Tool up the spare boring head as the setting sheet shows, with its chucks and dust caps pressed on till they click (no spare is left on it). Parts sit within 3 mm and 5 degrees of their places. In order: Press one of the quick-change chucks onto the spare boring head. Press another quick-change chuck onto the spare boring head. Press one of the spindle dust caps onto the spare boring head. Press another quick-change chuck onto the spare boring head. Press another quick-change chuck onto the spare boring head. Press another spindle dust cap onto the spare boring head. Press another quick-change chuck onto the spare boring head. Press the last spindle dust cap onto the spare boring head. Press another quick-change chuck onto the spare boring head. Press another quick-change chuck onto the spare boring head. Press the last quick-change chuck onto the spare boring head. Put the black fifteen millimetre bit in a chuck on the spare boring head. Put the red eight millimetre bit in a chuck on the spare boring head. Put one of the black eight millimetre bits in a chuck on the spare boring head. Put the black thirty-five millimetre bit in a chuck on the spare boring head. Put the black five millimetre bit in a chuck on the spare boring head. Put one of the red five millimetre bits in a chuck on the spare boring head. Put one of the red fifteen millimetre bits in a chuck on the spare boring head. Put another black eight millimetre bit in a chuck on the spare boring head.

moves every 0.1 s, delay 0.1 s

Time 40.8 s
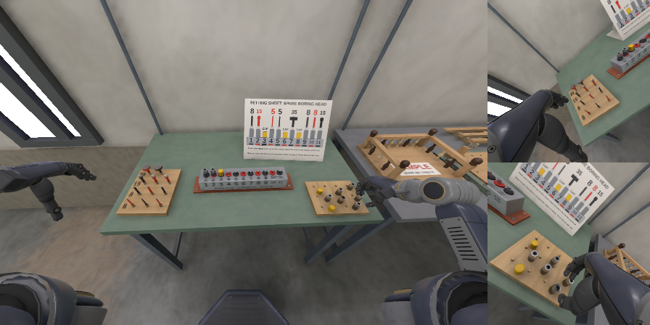C546 R611630330500600500495500600035t515522624i524572625m506572625r490540566l478539559e614600230 L390590309500600500500500400096t515512623i521394624m504394625r487393622l472396602e382598236 E500546

hold
hold
R500510499t500504500i500496500m500495500
R499520499
R499521499t500504500m500495500
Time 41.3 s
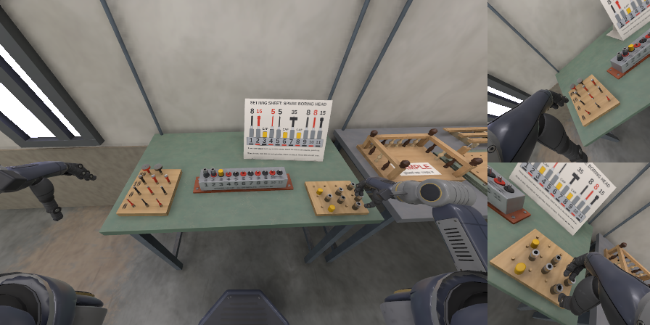C546 R611633330500600500495500600031t515524624i524570625m506569625r490540566l478539559e613601230 L390590309500600500500500400096t515512623i521394624m504394625r487393622l472396602e382598236 E500546

R500516500t500503500i500496500m500495500
R500510499t500503500m500495500
R500505499t500503500i500496500m500495500
R500502499t500503500i500496500m500495500
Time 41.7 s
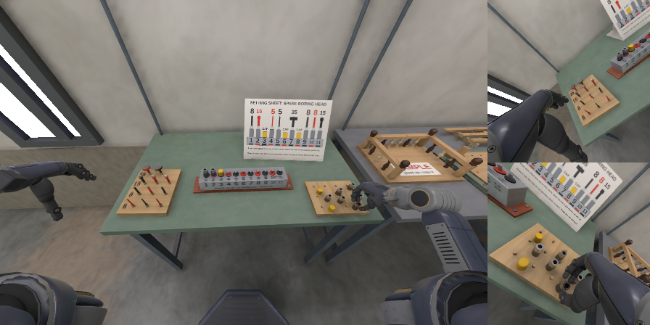C546 R611639330500600500495500600021t515528624i524565625m506563625r490540566l478539559e610605229 L390590309500600500500500400096t515512623i521394624m504394625r487393622l472396602e382598236 E500546

Rt500503500i500496500m500495500
Rt500503500i500496500m500495500
Rt500504500i500496500m500494499
Rt500499500i500496500m500500499
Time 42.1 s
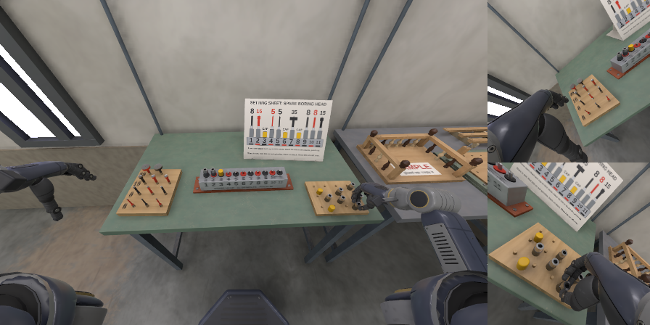C546 R611640330500600500495500600014t515530624i524560625m506558626r490540566l478539559e610605229 L390590309500600500500500400096t515512623i521394624m504394625r487393622l472396602e382598236 E500546

Ri500496500
Ri500496500
Rt500503500i499500500m500499500
Rt500508498i499498499m500496499r500500499l501500499
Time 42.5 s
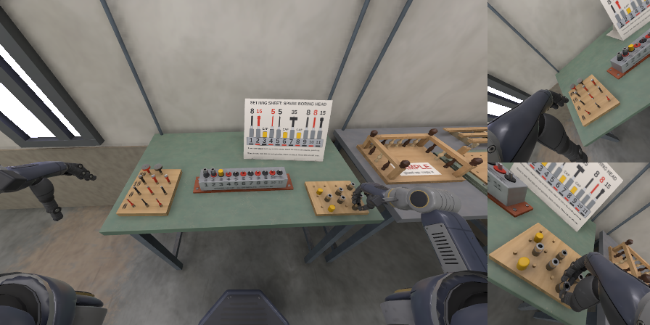C546 R611640330500600500495500600013t515529624i524556625m506558625r490540566l478539559e610605229 L390590309500600500500500400096t515512623i521394624m504394625r487393622l472396602e382598236 E500546

Rr500500497l501500497
Rt500507498i499496498
Rt501508498m499496498r500500497l501500497
Rt501509498i499496498m499495498r500500497l501501497
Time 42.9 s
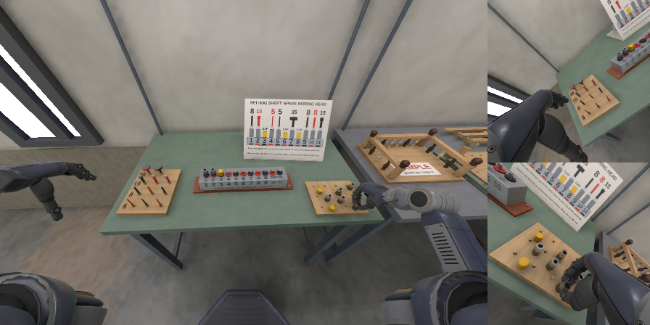C546 R611640330500600500495500600010t515532624i524557625m507557625r490540563l479539557e610605229 L390590309500600500500500400096t515512623i521394624m504394625r487393622l472396602e382598236 E500546

Ri499495499
Rr500500497l500500498
Rt501510497m500495498l500500498
Ri499494498r499501497
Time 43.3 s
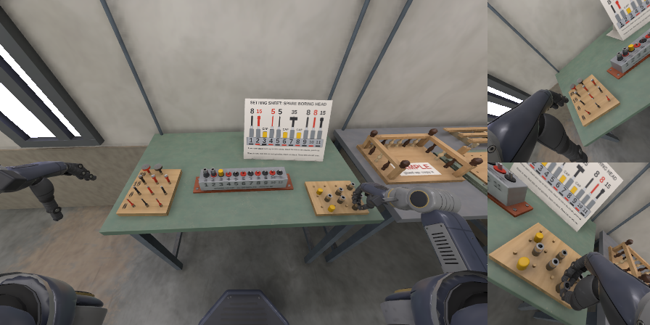C546 R611640330500600500495500600010t515532624i524557625m506557625r491540560l479540554e610605229 L390590309500600500500500400096t515512623i521394624m504394625r487393622l472396602e382598236 E500546

R500498499l500501498
R500492499t500510497
R500483499m500494498r500501499l500501499e507491501
R500472499t500511497e511485503
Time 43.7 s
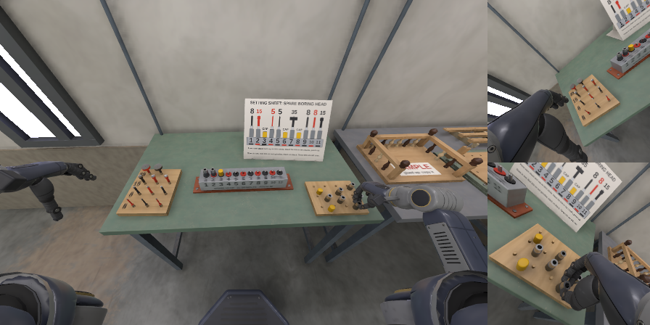C546 R611637330500600500495500600009t515532624i524557625m506557625r490541557l479541552e610605229 L390590309500600500500500400096t515512623i521394624m504394625r487393622l472396602e382598236 E500546

R499463499t501511497m500494497r500501499l500501499e513482505
R491457502r500501499e514481511
R481457504t501513496i498493497r500502499e514479515
R468468508m499494497e511484519
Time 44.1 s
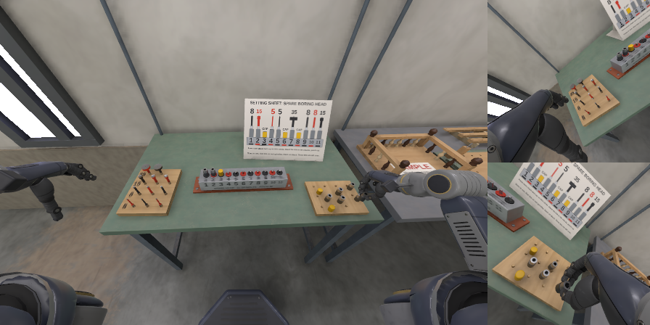C546 R608621331500600500495500600009t515532624i524557625m506557625r490542556l478542551e616598232 L390590309500600500500500400096t515512623i521394624m504394625r487393622l472396602e382598236 E500546

R456481511e507491524
R450492512i499494498e504495528
R449498512e501497531
R449499512e498498535
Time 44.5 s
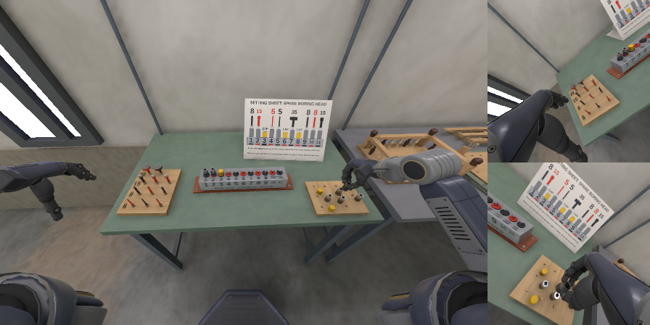C546 R589614336500600500495500600009t515532624i523556625m506556625r490543556l478542551e619592242 L390590309500600500500500400096t515512623i521394624m504394625r487393622l472396602e382598236 E500546

R450499512e496498539
R450500512e493497542
R449500512e489496544
R449499512e485495545
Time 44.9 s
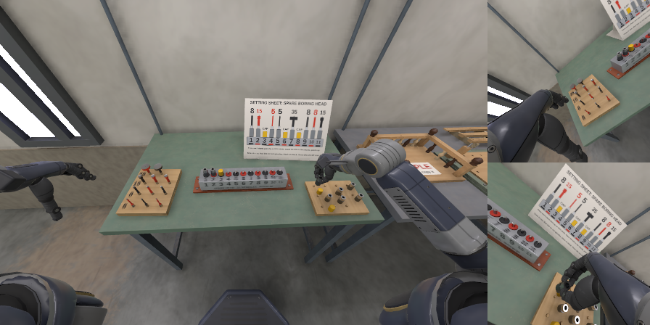C546 R566614342500600500495500600009t515532624i524557625m506556625r490543556l478542551e618591259 L390589309500600500500500400096t515512623i521394624m504394625r487393622l472396602e382598235 E500546

R449499511e481495546
R449500511e477494546
R450500512e473494544
R450499512e469494542
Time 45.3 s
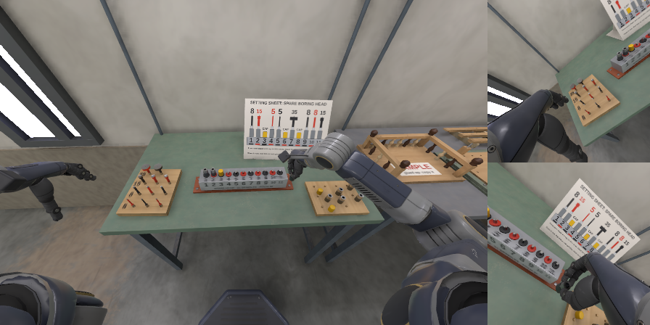C546 R543614348500600500495500600009t515532624i524557625m506556625r490543556l478542551e610588280 L390590308500600500500500400096t515512623i521394624m504394625r487393622l472396602e382598235 E500546

R450499512e465492540
R450499512e463492536
R450500512e459492533
R451499512e458493529
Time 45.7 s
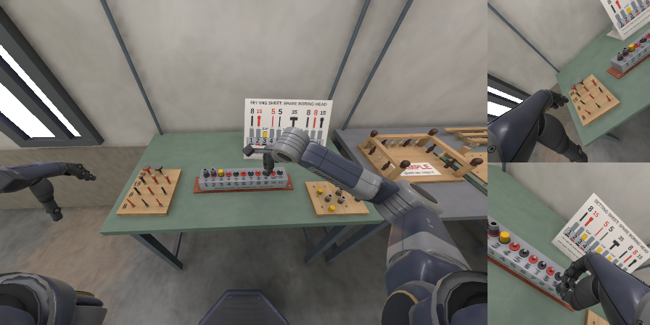C546 R520614354500600500495500600009t515532624i524557625m506556625r490543556l478542551e594585298 L390590308500600500500500400096t515512623i521394624m504394625r487393622l472396602e382598235 E500546

R451499512e457493525
R450499512e455493521
R451500511e456492517
R458501510e461493512
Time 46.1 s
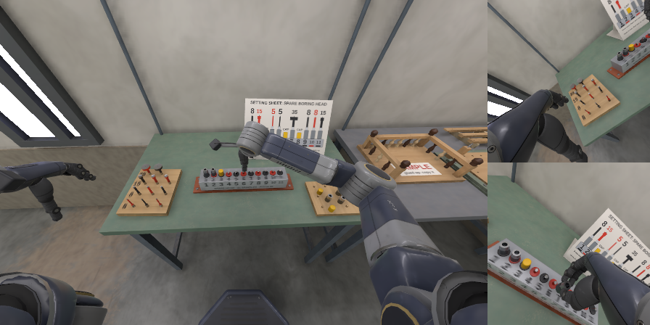C546 R497614360500600500495500600009t515532624i524557625m506556625r490543556l478542551e575582309 L390590308500600500500500400096t515512623i521394624m504394625r487393622l472396602e382598235 E500546

R467501508e467494508
R478503505
R488504502
R496502500
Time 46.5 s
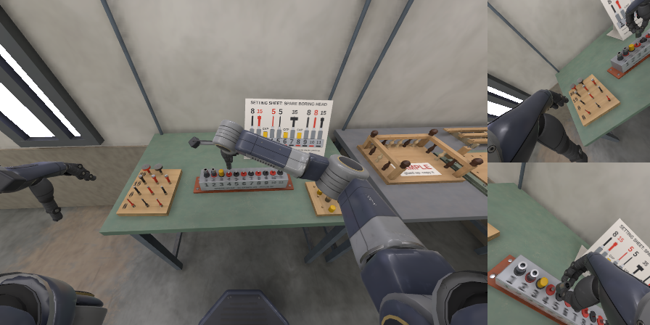C546 R484615363500600500495500600009t515532624i524557625m506556625r490543556l478542551e561579313 L390590308500600500500500400096t515512623i521394624m504394625r487393622l472396602e383598235 E500546

hold
R501500499
hold
R501499499
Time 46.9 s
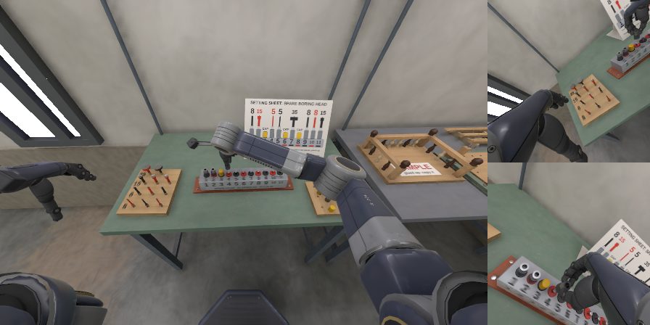C546 R483616364500600500495500600009t515532624i524557625m506556625r490543556l478542551e559579313 L390590308500600500500500400096t515512623i521394624m504394625r487393622l472396602e383598235 E500546

hold
R502498499t500512497
hold
R502499499
hold
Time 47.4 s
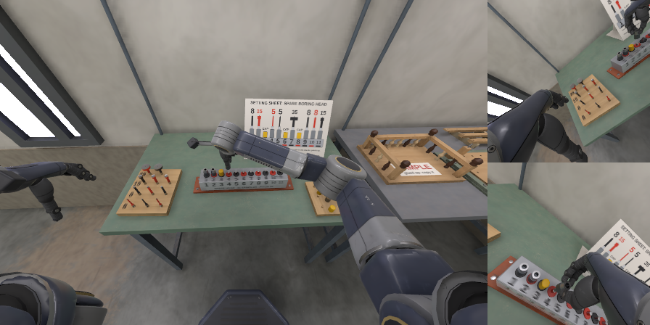C546 R483616364500600500495500600009t514532624i524556625m506556625r490543556l478542551e559579313 L390590308500600500500500400096t515512623i521394624m504394625r487393622l472396602e383598235 E500546

hold
hold
R501506499
R501512499
R502513499
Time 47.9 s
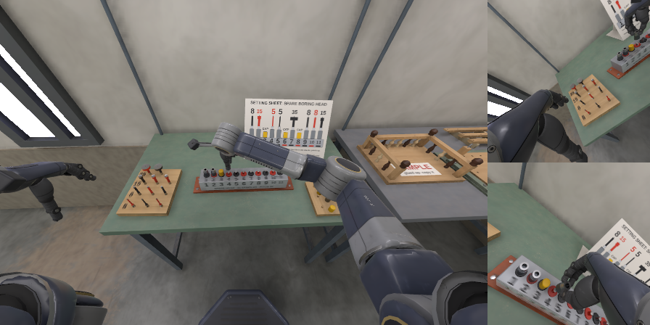C546 R483618364500600500495500600009t514532624i524556625m506556625r490543556l478542551e559580313 L390590308500600500500500400096t515512623i521394624m504394625r487393622l472396602e383598235 E500546

R502510499
R501508499
R501507499
R501508498
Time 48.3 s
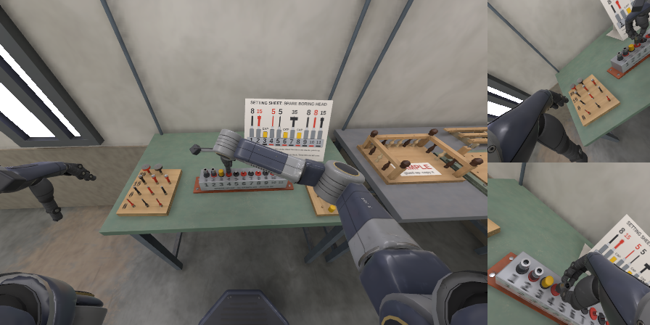C546 R483622364500600500495500600009t514532624i524556625m506556625r490543556l478542551e560583312 L390590308500600500500500400096t515512623i521394624m504394625r487393622l472396602e383598235 E500546

R501510498
R501511499
R501510499e499501500
R501510498499500500500
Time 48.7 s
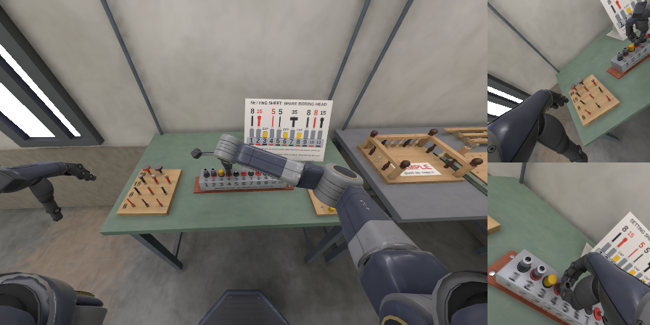C546 R483626364500600501495499600008t514532624i524556625m505556624r490543556l478542551e560585312 L390590308500600500500500400096t515512623i521394624m504394625r487393622l472396602e383598235 E500546

hold
hold
hold
R501504499t501510497i499496499m500496499
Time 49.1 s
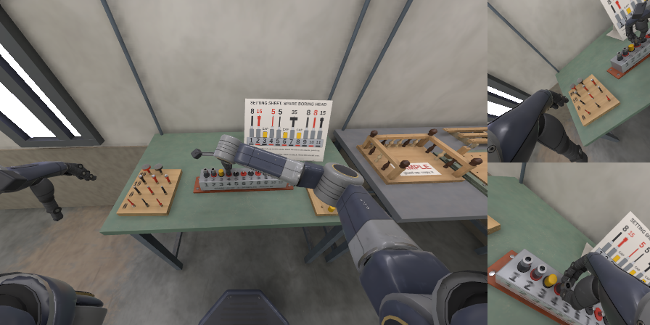C546 R483626365500600501495499600009t514532624i523555625m505556623r490543556l478542551e560585312 L390590309500600500500500400096t515512623i521394624m504394625r487393622l472396602e383598236 E500546

R501499499t500504499i500499500m500499500
R502493499t500499500i500501500m500501500
R504486498t500498500i500502500m500502500
R513478496t500497500i500503500m500503500
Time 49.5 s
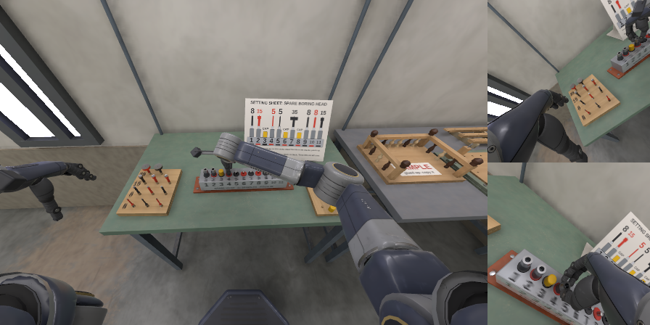C546 R484624364500600500495500600012t514530625i524557625m505557624r490543556l478542551e560584312 L390590308500600500500500400096t515512623i521394624m504394625r487393622l472396602e383598235 E500546

R524476493t500496500i500504500m500505500
R538484490t501491500i500513500m500512501r500498504l500499504e533498494
R548495488500501500500t501493500i500512500m500512501r500499504l500499503e542504488
R552500487499504500500i500509500m501509501r500498507l501498505e542508484
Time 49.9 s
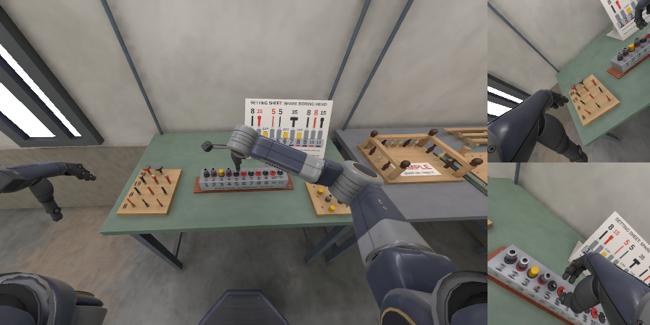C546 R496617361500600501496499600027t514523625i524566625m505566624r490542558l478541553e569582311 L390590308500600500500500400096t515512623i521394624m504394625r487393622l472396602e383598235 E500546

R552501487499508500500r500499504l500500503e538508482
R551501487500510500500r500500503l500500503e535507480
R551501486500510499500r500500502l500500503e534507477
R552501486499510499500l500500502e532507475
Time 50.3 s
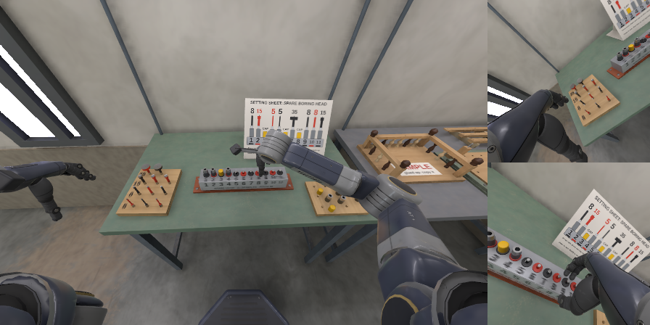C546 R519617355500600501508499600036t515521624i524572625m506572625r490541563l478540557e587586302 L390589308500600500500500400096t515512623i521394624m504394625r487393622l472396602e382598235 E500546

R552502487499510500500r500500502e531507472
R552502487500510500500r500500502l501499501e530506470
R552501487500510500500e528506468
R552501487500510500500e525505466
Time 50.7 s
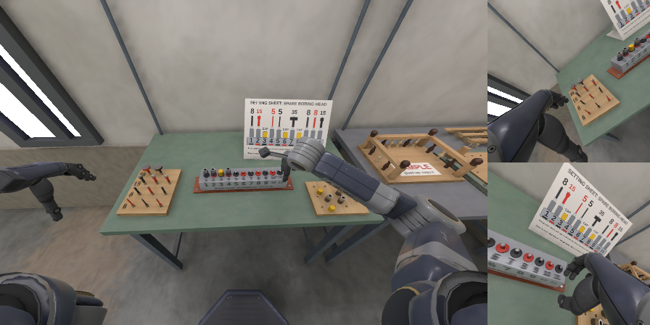C546 R542618350500600501523500597036t515521624i524572625m506572625r490541566l479539559e601589289 L390590308500600500500500400096t515512623i521394624m504394625r487393622l472396602e382598235 E500546

R552501487500510499500e523504465
R551501487499510499500e520504465
R551502487499510500500e517504464
R551502487500510500500e515504462
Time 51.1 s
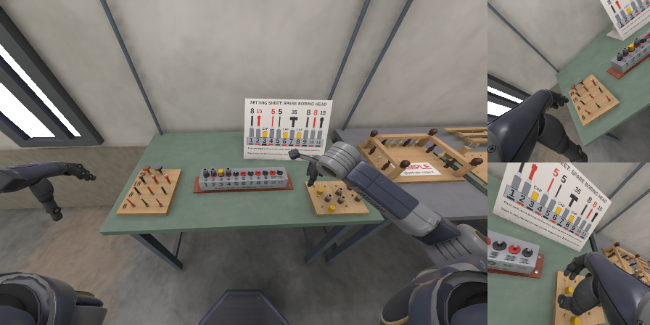C546 R565619344500600500538500592036t515521624i524572625m506572625r490541566l479539559e612591273 L390590308500600500500500400096t515512623i521394624m504394625r487393622l472396602e382598235 E500546

R549505487500509500500e511504463
R540513490500506500500e506507467
R528521493e501510472
R515522496e498510482
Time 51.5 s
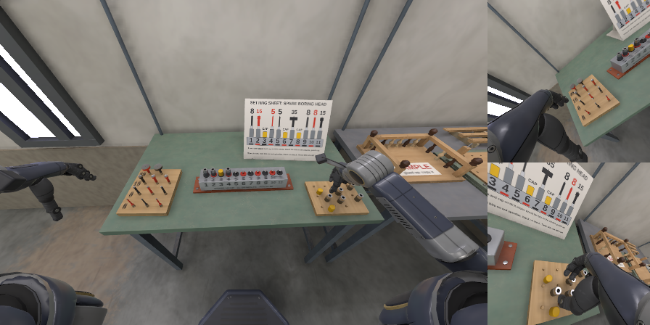C546 R584623340499600500548500588036t515521624i524572625m506572625r490541566l479539559e617594257 L390590309500600500500500400096t515512623i521394624m504394625r487393622l472396602e382598236 E500546

R505517498e497508491
R501509499
hold
hold
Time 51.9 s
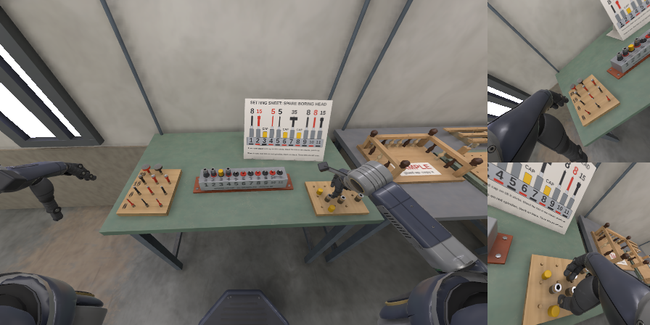C546 R587630339500600500548500588036t515521624i524572625m506572625r490541566l479539559e616598251 L390590309500600500500500400096t515512623i521394624m504394625r487393622l472396602e382598235 E500546

hold
hold
hold
R499500499
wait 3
R501510500t500506500i500495500m500495500
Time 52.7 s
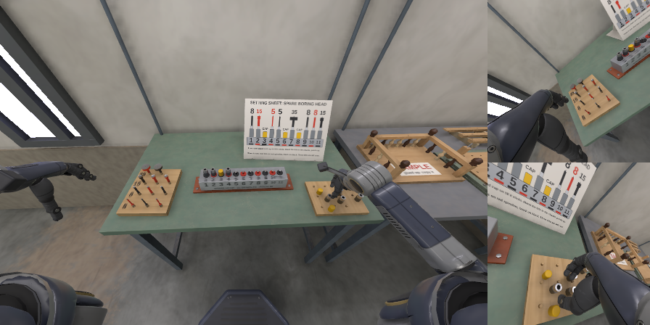C546 R587630339500600500548500588036t515521624i524572625m506572625r490541566l479539559e616598251 L390590309500600500500500400096t515512623i521394624m504394625r487393622l472396602e382598235 E500546

R501520501
R501521500t500505500i500495500m500495500
R501516500t500505500i500495500m500495500
R500510499t500504500i500495500m500495500e499502499
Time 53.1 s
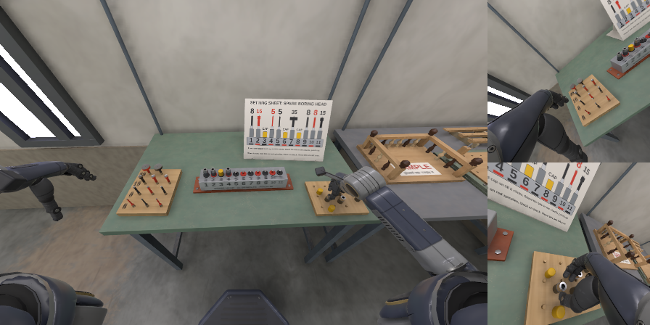C546 R587636340500600500548500588026t515526624i524567625m506567625r490541566l479539559e614601249 L390590309500600500500500400096t515512623i521394624m504394625r487393622l472396602e382598235 E500546

R500506499t500505500i500495500m500495500
Rt500504500i500495500m500495500
Rt500505500i500495500m500495500
Rt500503500i500495500m500495500
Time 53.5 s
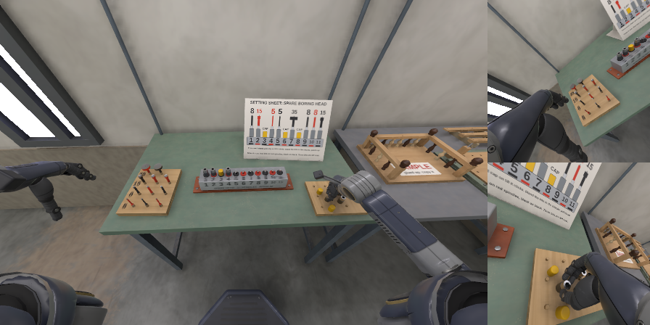C546 R587640340500600500548500588014t515531625i524561625m506561625r490541566l479539559e614601249 L390589309500600500500500400096t515512623i521394624m504394625r487393622l472396602e382598236 E500546

Rt500500499i500494500m500500499
Rt500505499i499498499m500498499
Rt501511497i499497498m500496498r500500498l500500499
Rt501514496i499497498m500495498r500500497l500500497
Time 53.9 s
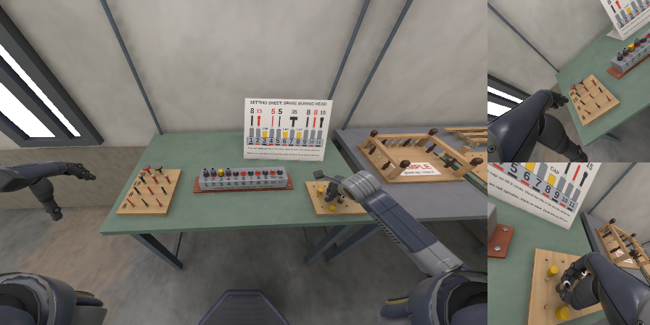C546 R587639340500600500548500588012t515531625i524557626m506559625r490541566l479539559e614601249 L390589309500600500500500400096t515512623i521394624m504394625r487393622l472396602e382598236 E500546

Ri499495498l501500497
Rt501511497r500500497
Rt501510497r500500497l501501498
R500498499l500500498
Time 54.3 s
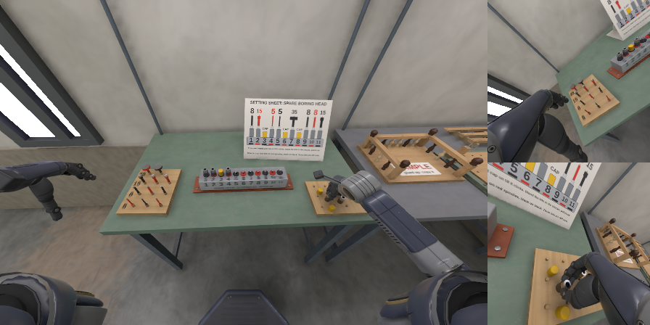C546 R587640340500600500548500588009t515534624i524558625m507559625r491541563l479539556e614601249 L390589309500600500500500400096t515512623i521394624m504394625r487393622l472396602e382598236 E500546

R500492499r499500497l500500498
R500483499l500500498
R500472499r500501497l500501498
R498463499e508482513
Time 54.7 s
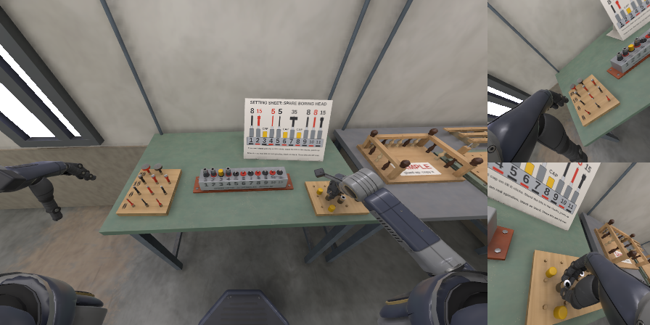C546 R587636340500600500548500588009t515534624i524558625m507559625r490540559l479539554e615600250 L390589309500600500500500400096t515512623i521394624m504394625r487393622l472396602e382598235 E500546

R491457502500498500500e508478521
R481456504500495500500t502512497i498494498m499494498r499501498l500501499e504478529
R467468508500493500500t502513496i498493498m499493497e499483535
R455482511500491500500t502514495l500501499e492488540
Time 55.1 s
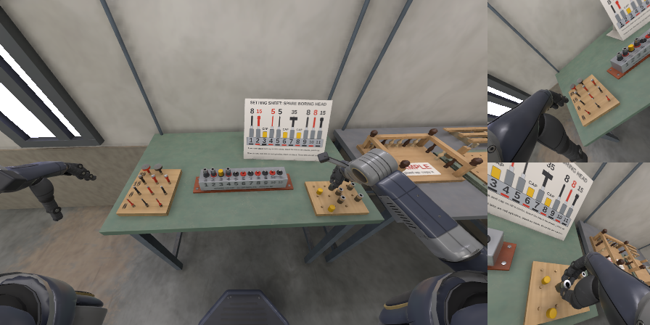C546 R582618341500600500545500589009t515534624i524558625m506559625r490542557l479541552e617592258 L390590309500600500500500400096t515512623i521394624m504394625r487393622l472396602e382598236 E500546

R449493512500490500500i499492497r500501499e487492541
R449498512500491500500e483494540
R449499512500491500500t502514496e479496539
R449499512500491500500e476495538
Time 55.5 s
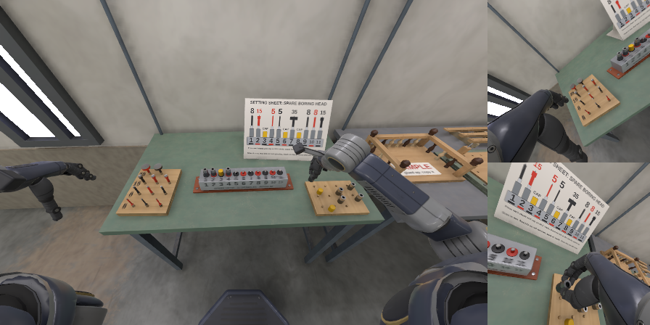C546 R561614346500600500532500595008t515534624i524558625m506558625r490543556l478542551e612588276 L390589308500600500500500400096t515512623i521394624m504394625r487393622l472396602e382598235 E500546

R449499512500491500500t501509497i498495498m500495498e474495536
R449500512500490500500e473495533
R449500512501490501500e471495530
R449499512501491501500t502511497i499494498e469495528
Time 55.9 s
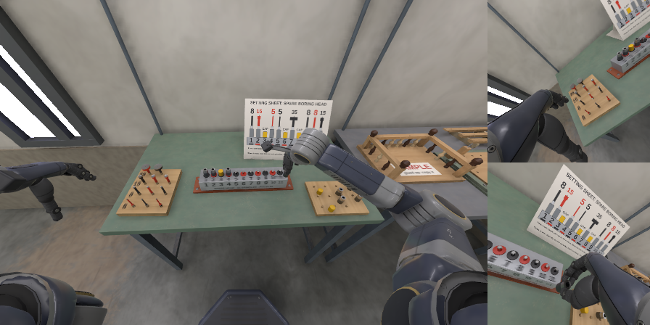C546 R538614352501600499518501598009t515534624i524558625m506558625r490543556l478542551e601585292 L390590308500600500500500400096t515512623i521394624m504394625r487393622l472396602e382598235 E500546

R450499512500491500500t502512497i499493498e466494527
R450499511500491500500t502514496m500494498e465494524
R449499512501491501500i498492498e464493521
R451500512501492501500i498492497m500493497e463493518
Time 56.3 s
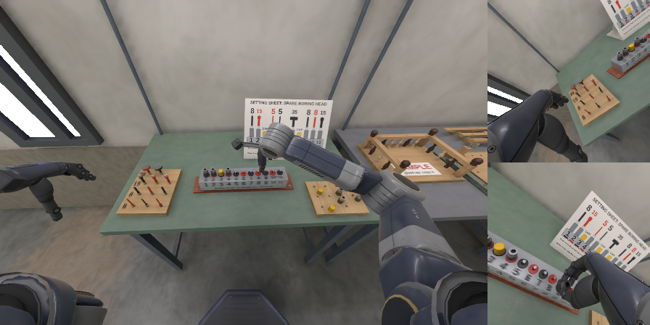C546 R515614358501600499504501600009t515534624i524558625m506558625r490543556l478542551e585582305 L390590308500600500500500400096t515512623i521394624m504394625r487393622l472396602e382598235 E500546

R457501510501495500500e464494515
R466502508t501514496e469496511
R478503505
R488504502
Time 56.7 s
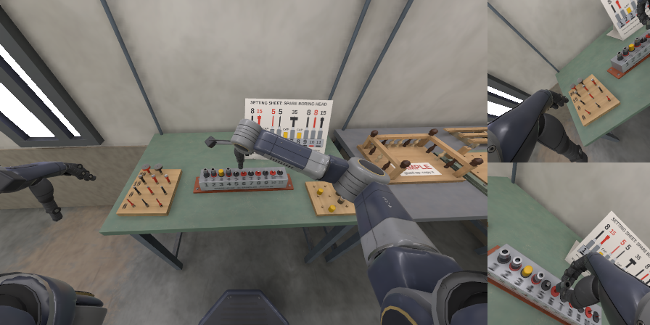C546 R495614363501600500496500600009t515534624i524558625m506558625r490543556l478542551e570579312 L390590308500600500500500400096t515512623i521394624m504394625r487393622l472396602e383598235 E500546

R495502500
hold
hold
hold
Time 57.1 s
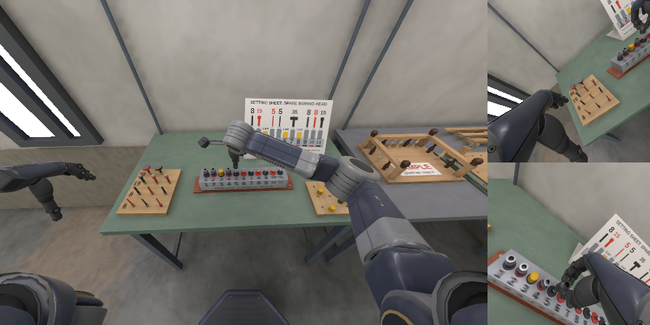C546 R491615364500600500496500600009t515534624i524558625m506558625r490543556l478542551e566580312 L390589308500600500500500400096t515512623i521394624m504394625r487393622l472396602e382598235 E500546

R502506499
R502512498
R502513498
R501510499
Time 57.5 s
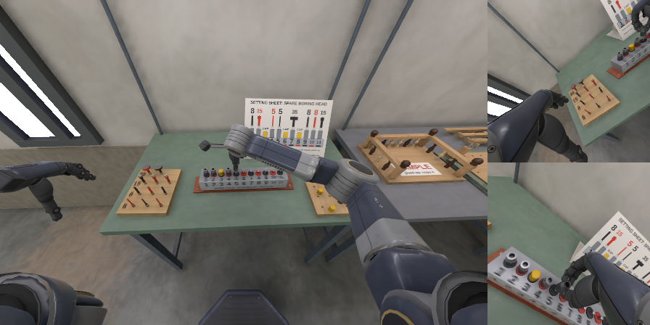C546 R491619364500600500496500600009t515534624i524558625m506558625r490543556l478542551e567581312 L390589308500600500500500400096t515512623i521394624m504394625r487393622l472396602e382598235 E500546

R501508499
R501507499
R502508499
R501510499
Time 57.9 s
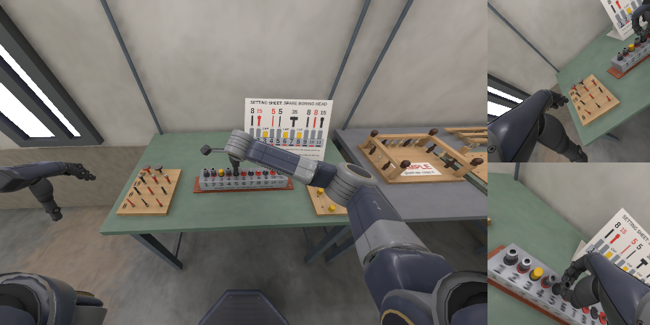C546 R491623364500600500496500600009t515534624i524558625m506558625r490543556l478542551e567584311 L390589308500600500500500400096t515512623i521394624m504394625r487393622l472396602e382598235 E500546

R501511499e500502499
R501511499
R501510498
Rm499495499
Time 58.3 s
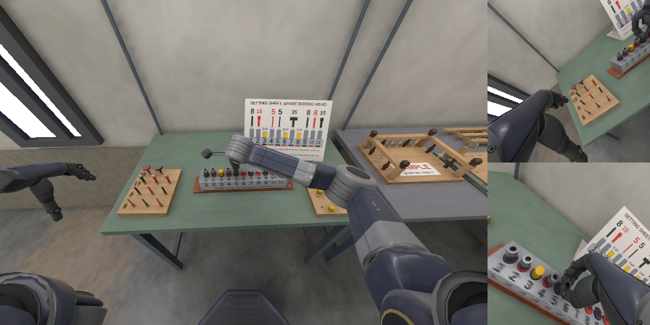C546 R491626365500600501496499600009t515533625i524557625m506557624r490543556l478542551e567585311 L390590309500600500500500400096t515512623i521394624m504394625r487393622l472396602e382598236 E500546

hold
hold
R501504499t502512497i499496499m500497500
R501499499t501504499i500499500m500499500
